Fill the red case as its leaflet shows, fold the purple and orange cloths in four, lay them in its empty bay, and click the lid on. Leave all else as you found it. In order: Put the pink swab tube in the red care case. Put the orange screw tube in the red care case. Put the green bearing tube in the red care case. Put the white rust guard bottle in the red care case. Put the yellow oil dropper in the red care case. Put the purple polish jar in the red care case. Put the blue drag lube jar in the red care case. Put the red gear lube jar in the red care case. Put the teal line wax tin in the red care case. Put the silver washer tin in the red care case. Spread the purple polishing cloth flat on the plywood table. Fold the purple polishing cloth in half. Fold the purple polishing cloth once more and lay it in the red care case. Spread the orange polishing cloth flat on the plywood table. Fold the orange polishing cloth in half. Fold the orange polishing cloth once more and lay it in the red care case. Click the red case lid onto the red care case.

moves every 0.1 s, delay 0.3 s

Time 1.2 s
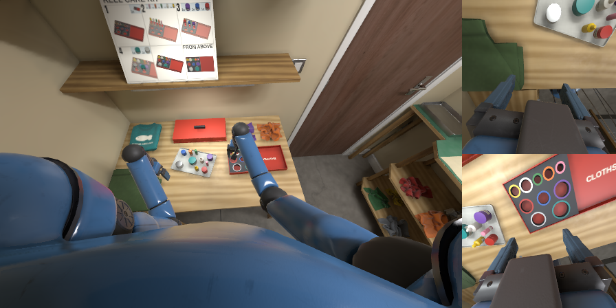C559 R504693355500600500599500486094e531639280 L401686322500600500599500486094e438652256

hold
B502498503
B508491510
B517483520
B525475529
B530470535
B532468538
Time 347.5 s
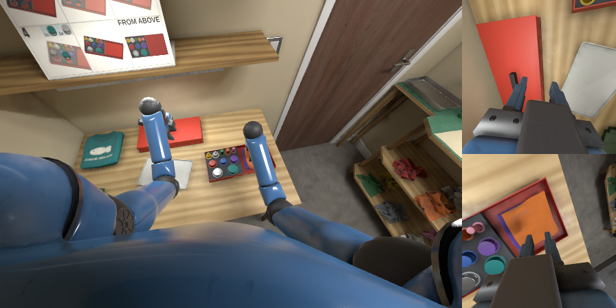C560 R533675350523595521597477496024e541648263 L415666375501598518495518402047e431640294

R527502487512490505500 L490510513496495500500
R526503487512489505500 L490509513497496500500
R526504487511489506500 L490508513497496500500
R526505486511489507500 L490507514498496500500
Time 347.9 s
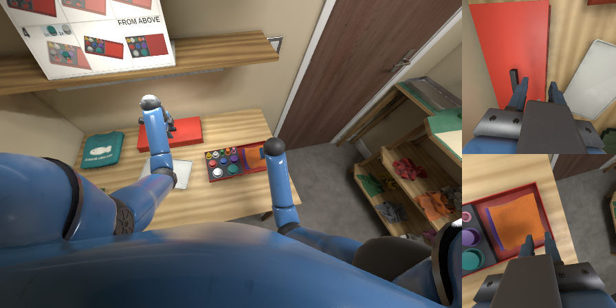C559 R545676345511590541598484508024e547652244 L410671381500599511502511401044e428636301

R525506486511489507500 L490506514498496500500
R525507486510489506500 L491506513498496500497
R525506486510489506500 L491506513498497500500
R525506486510489507500 L491506514498497500500
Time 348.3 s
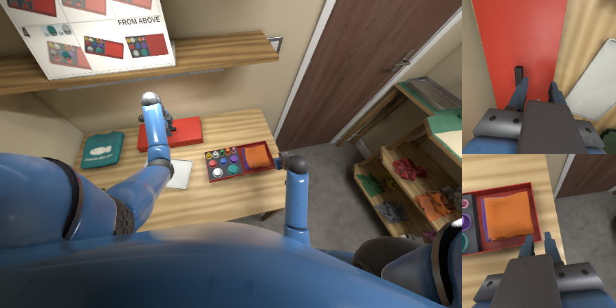C559 R556678339494582557597491523024e547653229 L406675387500600507508507401044e426630308

R524506487510489508500 L491506514498496500500
R523506487510489508500 L491506513498496500500
R521505488508490506500 L493505512498497500500
R518504489507491505500 L494504510498498500500
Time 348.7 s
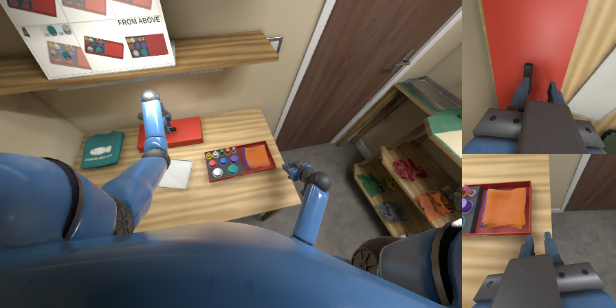C559 R567680332476571566592496538024e542652226 L402677393500600503514503401041e423623315

R513503492505494504500 L495502507499498500500
R508502495503496503500 L497501504
R504500497
hold
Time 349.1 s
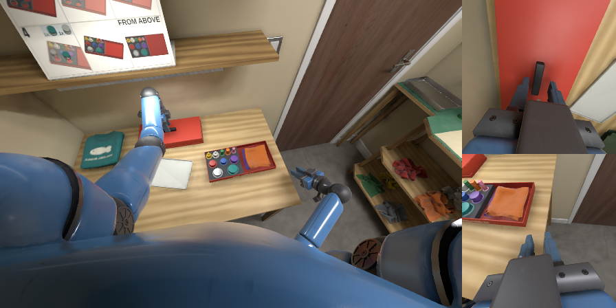C560 R576682327460560570586499550024e543653230 L399680397500600500518500402041e420614321

hold
hold
hold
hold
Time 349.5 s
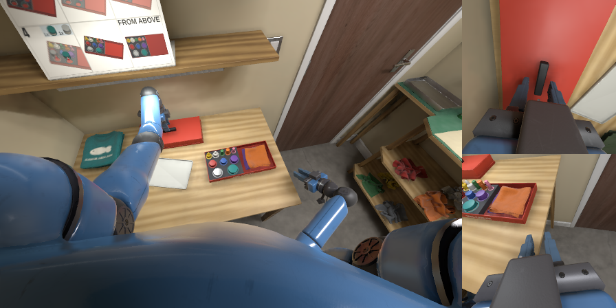C559 R578683326457558569585500553024e544653231 L399680398500600500519500402041e420613322

R500500501
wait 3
L500502500
L500505500
L501509500
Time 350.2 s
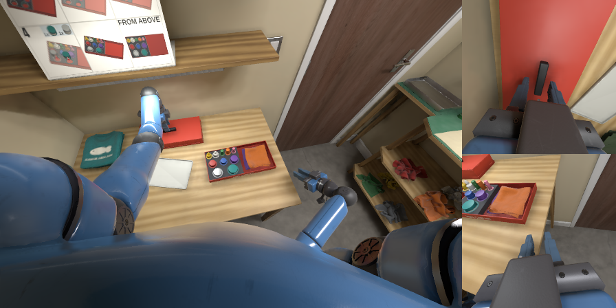C560 R578683327457558569585500553024e544653231 L399680398500600500519500402041e420614322

L502511499
L502512499
L502512499
L502508499
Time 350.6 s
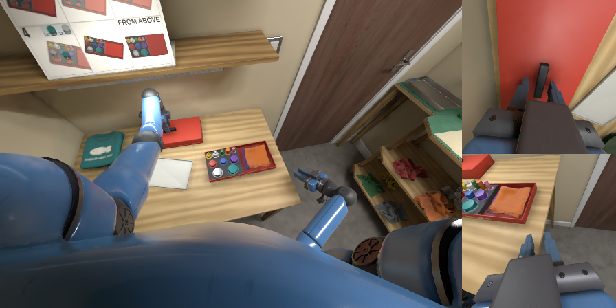C560 R578683327457558569585500553024e544653231 L399684398500600500519500402041e421613322

L501505500
L501503500
hold
hold
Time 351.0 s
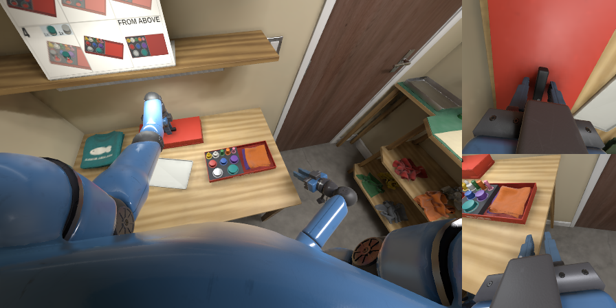C559 R577683327457558569585500553024e544653231 L399687398500600500519500402041e421612323

L500503500499500500460
hold
hold
hold
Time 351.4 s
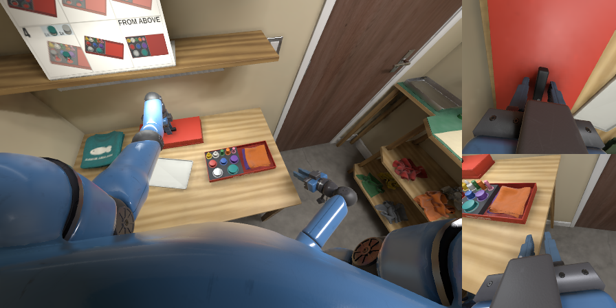C559 R577683327457558569585500553024e544653231 L399687398500600500519500402040e421611324

hold
hold
R500500500
hold
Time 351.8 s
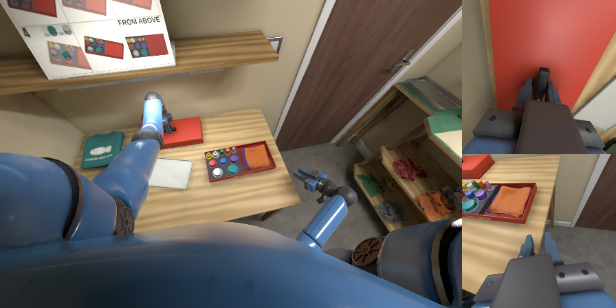C559 R577683327457558569585500553024e544653231 L399687398500600500519500402019e420611324

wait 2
L500499498
L500494497
L500488496
L501482493
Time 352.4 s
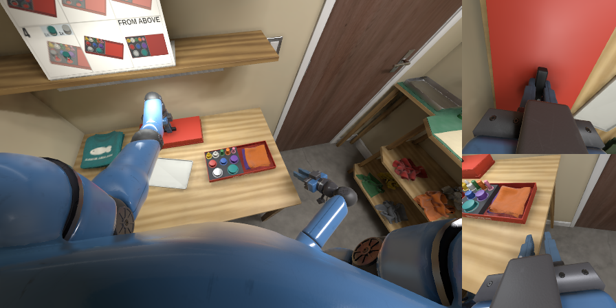C559 R578683327457558569585500553024e544653231 L399687398500600500519500402018e421612323

L502483484
L503487476
L504493473
L504496472500499500500
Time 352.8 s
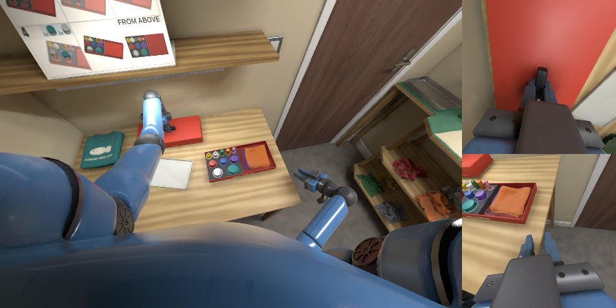C560 R578683326457558569585500553024e545653231 L400682395500600499519499402018e422619317

L504498472
L504498473
L504497477
L503497481
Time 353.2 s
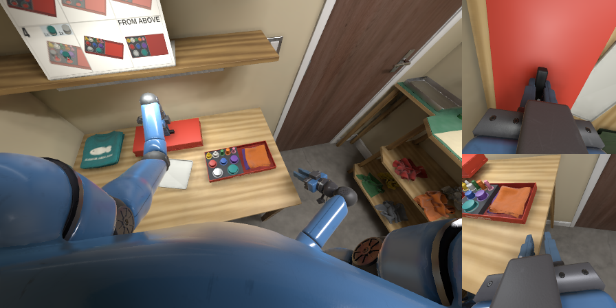C560 R578683326457558569585500553024e545653231 L402680384500600500519500402018e425631306

L502498486
L501499491
L501499495
hold
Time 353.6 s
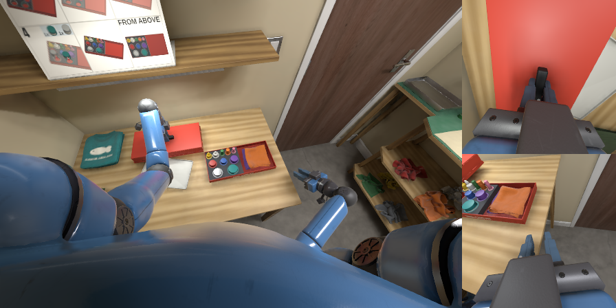C559 R578683327457558569585500553024e544653231 L403679374500600500520500402018e426637299

hold
hold
R500495500e500495500 L500494500e500495500
R500486500e500487500 L500486500e500486500
R500479500e500480500 L500478500e500480500
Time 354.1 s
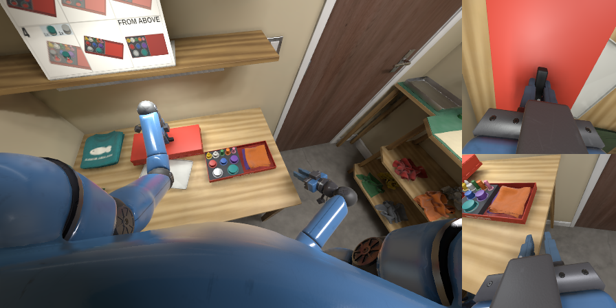C560 R578683326457558569585500553024e544653231 L403679372500600499520499402018e426637298

R500476499e500479500 L500475499e500478501
R500476499e500479500 L500475499e500479501
R501481499e500480500 L500479500e500479500
R501488500e500483500 L500487500e500483500
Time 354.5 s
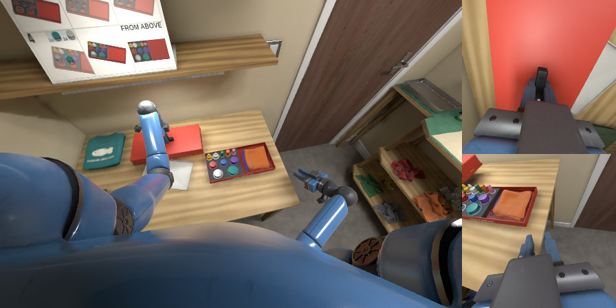C560 R578682327457558569585500553024e545651231 L403678372500600500520500402018e426636298

R500496500
hold
hold
hold
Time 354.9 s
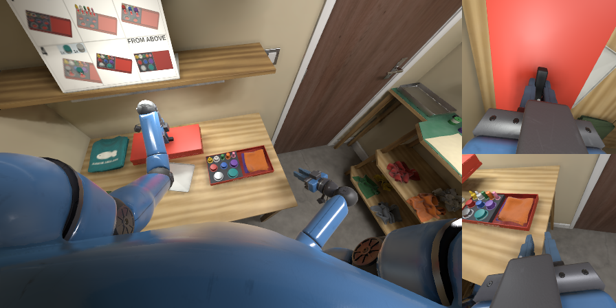C560 R578683327457558569585500553024e545653231 L403679373500600500520500402018e426637298

hold
L506498499
L512498497
L519499496
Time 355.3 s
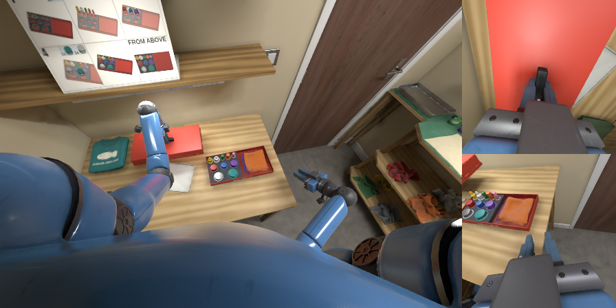C560 R578683326457558569585500553024e545653231 L403679372500600500520500402018e426637298

L524500494
L530500493
L534499493500499499500
L536499492
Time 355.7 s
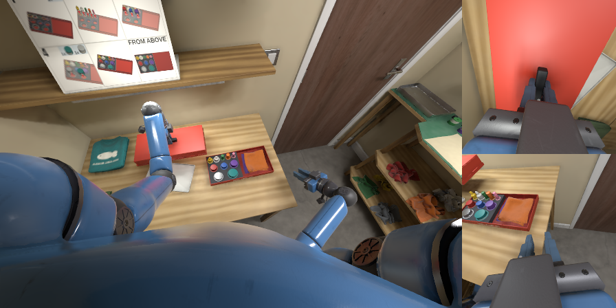C560 R578683326457558569585500553024e545653231 L411679371500600500520500402018e430639296

L536500492
L536500492
L535499492
L535500493
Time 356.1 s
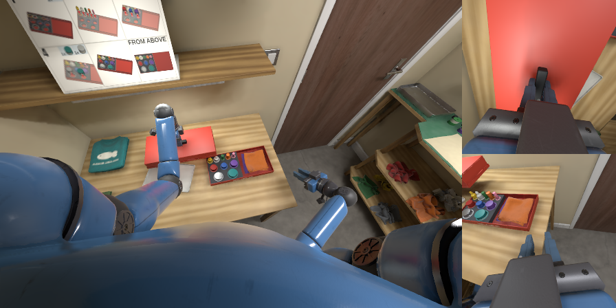C560 R578683326457558569585500553024e544653231 L426679368500600500521500402018e436642291

L535500493
L536500492500500500500
L536500493
L535500493
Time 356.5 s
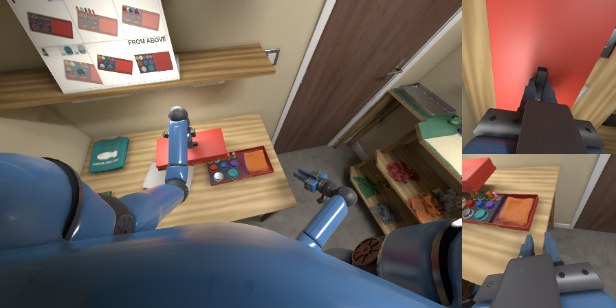C560 R578683326457558569585500553024e544653231 L442680364500600500521500402018e441644288

L535500492
L535500492
L536500493
L536500493
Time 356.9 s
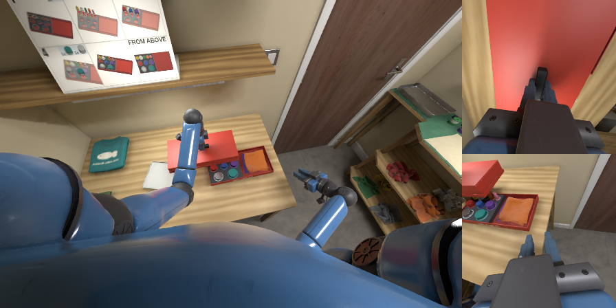C560 R578683326457558569585500553024e544653231 L457680361500600500521500402018e446645286

L535500493500499500500
L535500493
L536500493
L535500492
